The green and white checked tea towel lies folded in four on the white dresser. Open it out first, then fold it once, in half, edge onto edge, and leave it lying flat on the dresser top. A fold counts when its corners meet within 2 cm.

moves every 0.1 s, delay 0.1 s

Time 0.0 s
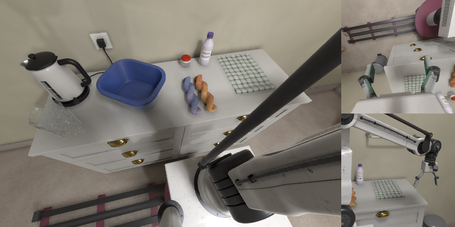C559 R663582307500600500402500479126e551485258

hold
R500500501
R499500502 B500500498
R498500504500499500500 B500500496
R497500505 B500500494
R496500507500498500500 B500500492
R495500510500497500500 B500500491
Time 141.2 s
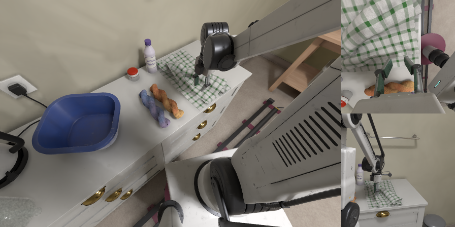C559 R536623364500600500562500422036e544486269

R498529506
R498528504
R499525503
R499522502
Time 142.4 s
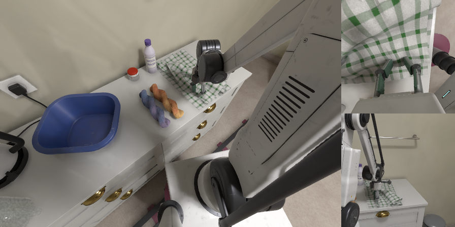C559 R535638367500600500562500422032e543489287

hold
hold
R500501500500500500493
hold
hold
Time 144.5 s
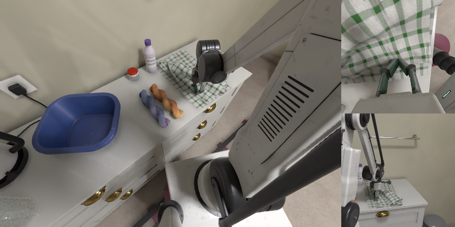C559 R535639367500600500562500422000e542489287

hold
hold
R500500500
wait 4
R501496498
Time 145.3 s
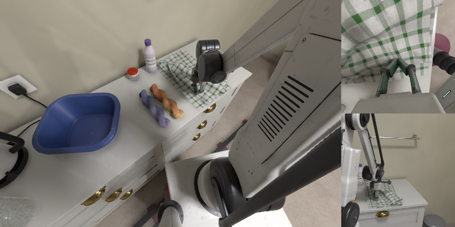C559 R535639367500600500562500422000e542489287

R502491496500500500530
R506490490
R509492486500500500538
R508499488
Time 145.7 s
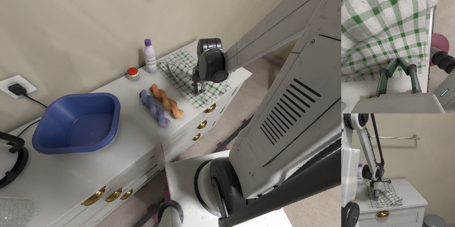C559 R536636365500600500562500422013e543488284

R505504492
R502508497
R501509500
hold
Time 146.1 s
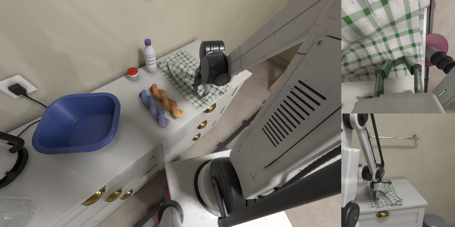C559 R537637363500600500562500422038e543488282

hold
hold
hold
hold
R500502500500500500492
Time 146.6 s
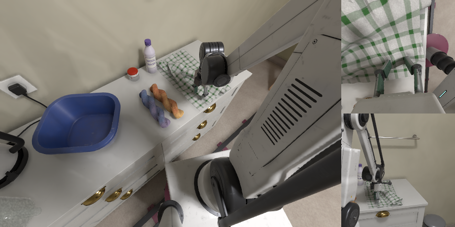C559 R538638363500600500562500422038e543488284

R499501501500500500490
R499502501500500500490
R498502502500500500490
R499502501500500500490
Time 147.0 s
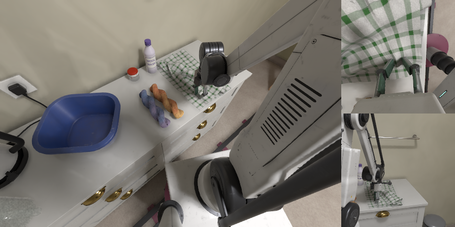C559 R537638363500600500562500422024e543488284

R499502502500500500490
hold
R498501502500500500495
R498501502500500500495
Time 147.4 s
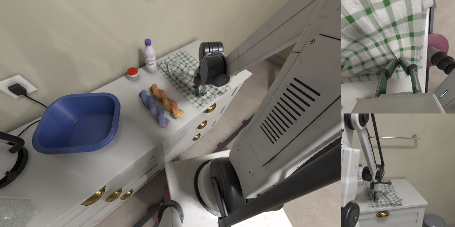C559 R537638364500600500562500422007e543489284

hold
R499501501
hold
R500501501500500500490
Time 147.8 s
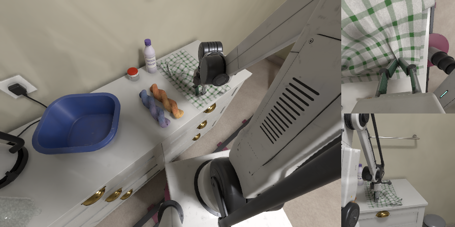C559 R537639364500600500562500422003e543489285

hold
hold
R495496496
R490492490
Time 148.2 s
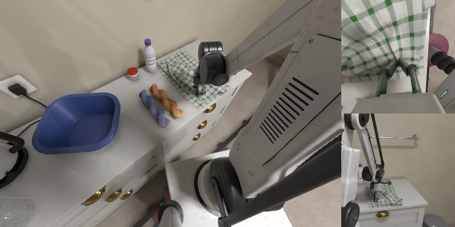C559 R537639364500600500562500422003e543489285

R484492484
R481496481
R480501481
R482504483
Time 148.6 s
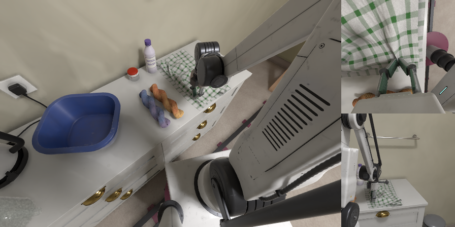C559 R532637359500600500562500422003e542487280

R487504488
hold
hold
hold
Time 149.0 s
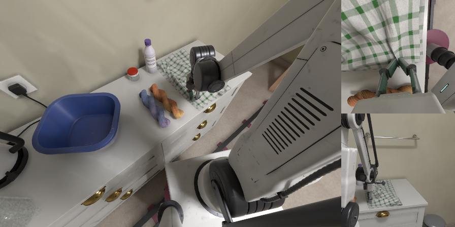C559 R528638356500600500562500422003e541487278

hold
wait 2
R499501500500500500510
R498503501500500500521
hold
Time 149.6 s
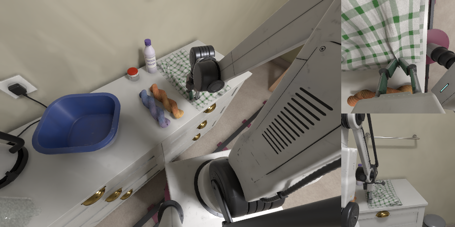C559 R528638356500600500562500422008e541487279

R497502501500500500523
R497500501
R497499501
R498490501
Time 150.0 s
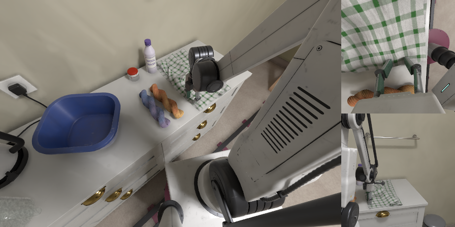C559 R527638356500600500562500422036e541487279

R498480503500500500522
R492474514500501500500
R484474528500501500540
R475481544500502500533
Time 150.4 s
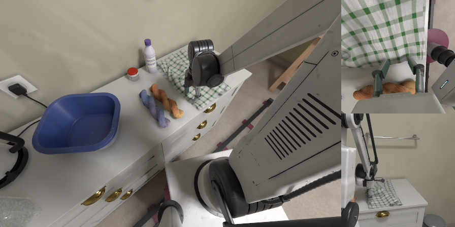C559 R525632358500600500562500422061e542487275

R470488554500502500540
R468494558500502500532
R468497557501502500529
R473498548
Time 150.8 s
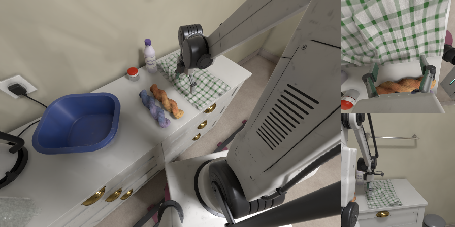C559 R517628375501600499560499420118e539488283

R479499537501501501500
R488499522
hold
R497500504
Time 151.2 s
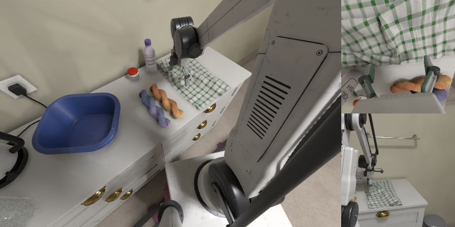C559 R510628386500600500559500420126e535491292

hold
hold
R500500500
R501500499500499500500
R503505492500496500500
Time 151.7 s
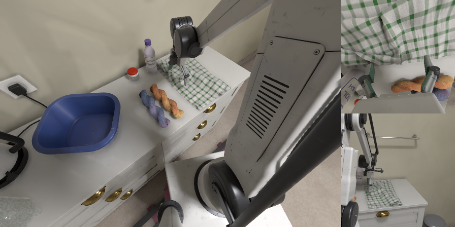C559 R510628386500600500559500420126e535492293

R506511484500493500500
R507517477500490500500
R508521475500489500500
R506523480500491500500
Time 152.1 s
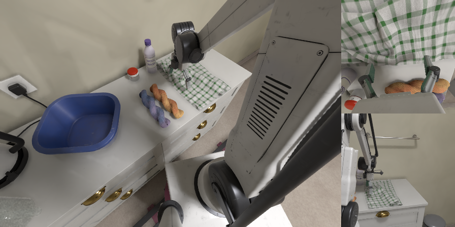C559 R511632382500600500565500424126e536491292

R504523487
R502523494
R501521497
R501515499
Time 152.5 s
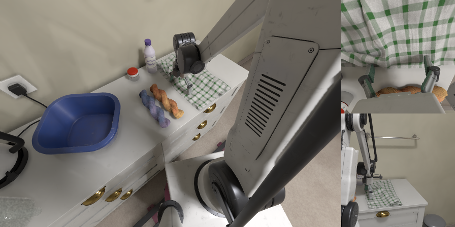C559 R513639378500600501570501429126e535492294

hold
hold
hold
hold
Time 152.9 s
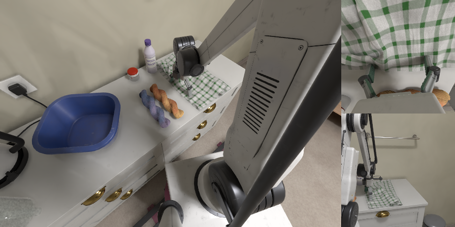C559 R513641377500600500570500429126e534493297

R509502507
R518502515
R529502524
R536502530500499500500
R540502533
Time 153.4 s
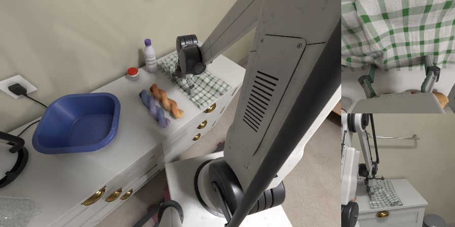C559 R517641381500600500570500429126e536494299

R542502535
R543502535
R543502535
R544502535
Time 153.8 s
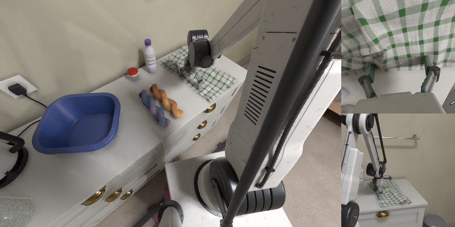C559 R529641391499600500571500429126e540496305

R544502535500499499500
R544502535
R543502535
R543502535
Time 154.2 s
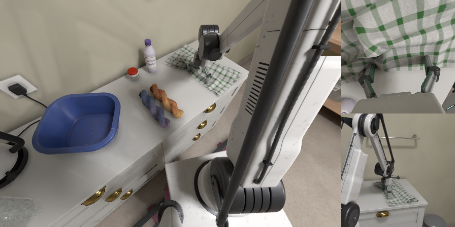C559 R542641401499600499571500430126e544499311

R543502535501500499500
R543502535
R544502535
R544502535
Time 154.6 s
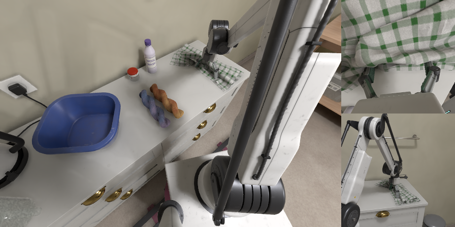C559 R555641412499600500572500430126e549503317

R544502535500499499500
R544502535
R543502536
R544502535
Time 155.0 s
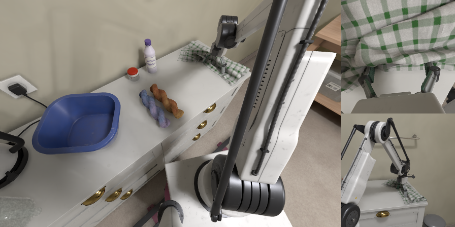C559 R569641422500600500572500431126e555508323

R543502535
R538502530
R532502525
R521502517
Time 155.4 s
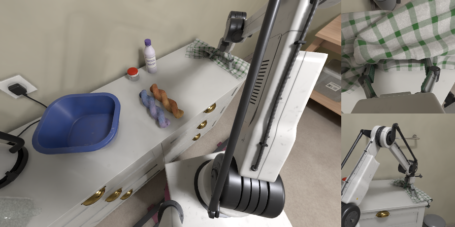C559 R581641433500600500572500431126e561514330

R512502510
hold
hold
hold
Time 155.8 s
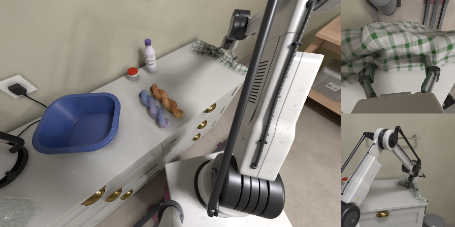C559 R586641437500600500572500431126e563517332

hold
R501502500500500500500
hold
hold
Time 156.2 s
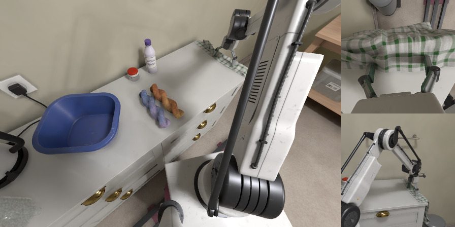C559 R587641437500600500572500431126e563517332

hold
hold
hold
hold
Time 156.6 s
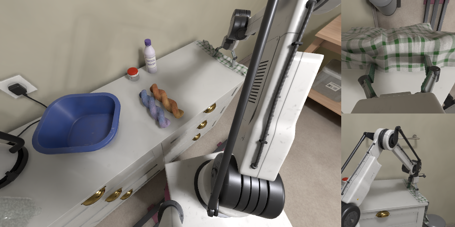C559 R587641437500600500572500431126e563517332

hold
hold
hold
hold
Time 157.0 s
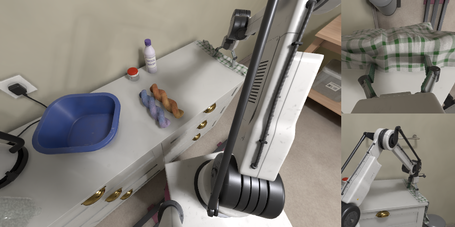C559 R587641437500600500572500431126e563517332

hold
hold
R505502504
R510502507
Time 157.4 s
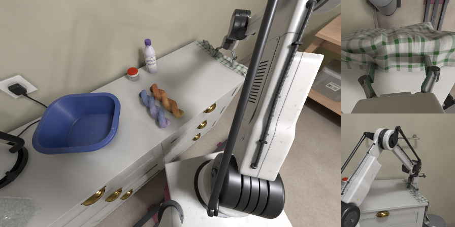C559 R587641437500600500572500431126e563517332

R513502510
R513502510
R510502508
hold
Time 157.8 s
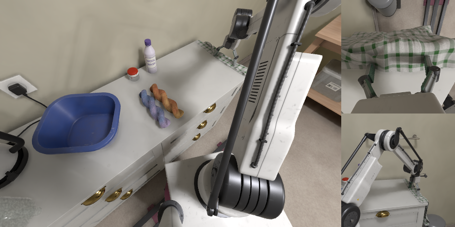C559 R590641439500600500572500431126e564519334

hold
hold
hold
hold
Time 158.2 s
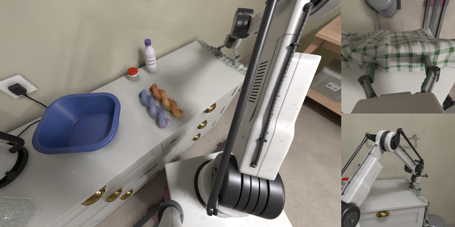C559 R591641440500600500572500431126e565520334

hold
hold
hold
hold
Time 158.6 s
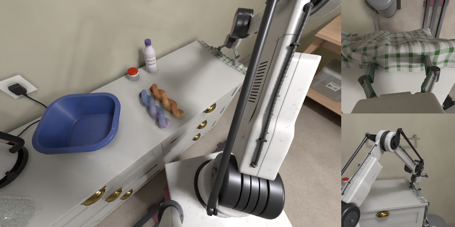C559 R591641440500600500572500431126e565520334

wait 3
R492502494
R484502487
R475502480
R469502475
R466502473
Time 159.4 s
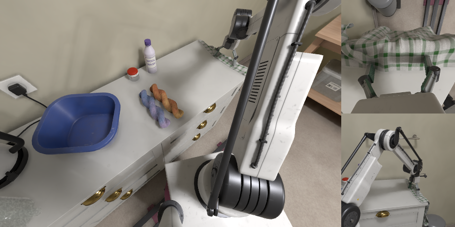C559 R588641438500600500572500431126e563517332

R466502472
R465502471
R465502471
R465502471
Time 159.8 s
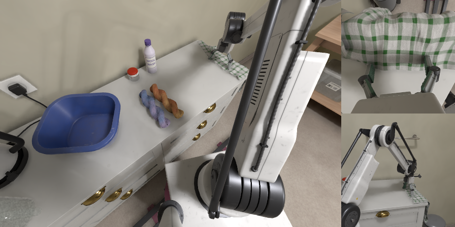C559 R577641429500600500572500431126e559512327

R465502472
R465502472
R465502471
R465502471
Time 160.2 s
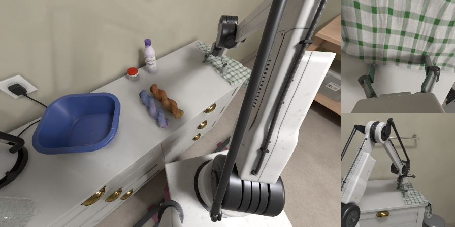C559 R568641422501600500572499431126e554507322

R465502471
R465502471
R465502472
R465502472
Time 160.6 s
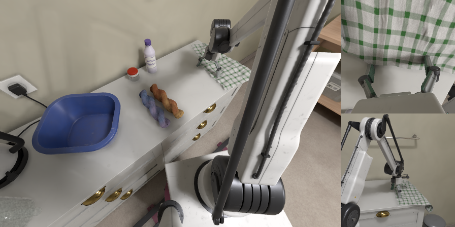C559 R556641412501600500572499431126e549503317

R465502472
R465502471
R465502471
R466502471
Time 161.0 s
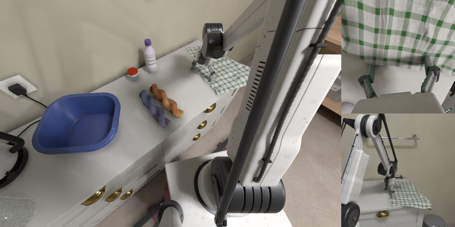C559 R545641403501600500572499431126e545500312

R466502472
R469502474
R473502478
R481502485
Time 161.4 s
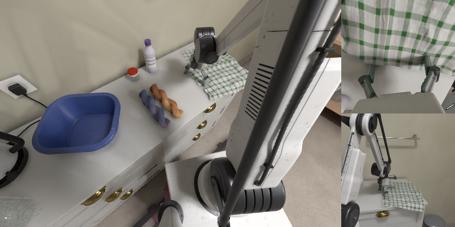C559 R535641395501600500572499431126e541497307

hold
hold
hold
hold
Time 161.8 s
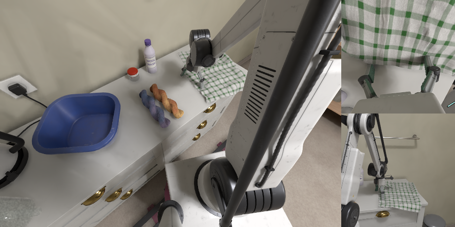C559 R531641391501600500572499431126e540496305

hold
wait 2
R499490500
R500478501500500500497
R501465507500505500500
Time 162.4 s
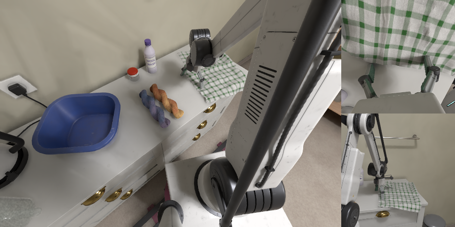C559 R530640391500600500572500431126e540496304

R504458515500511500492
R507465529501521500500
R510475540501530500493
R512485548501537500500
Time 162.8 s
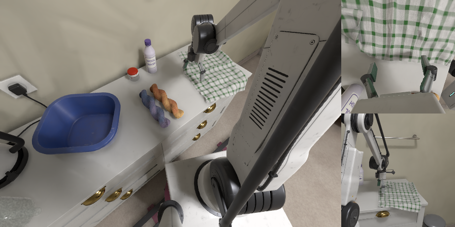C559 R532628396500600500562500422114e541493299

R513491552500540500492
R513493553500541500500
R513494554500541500492
R513493555501541500500
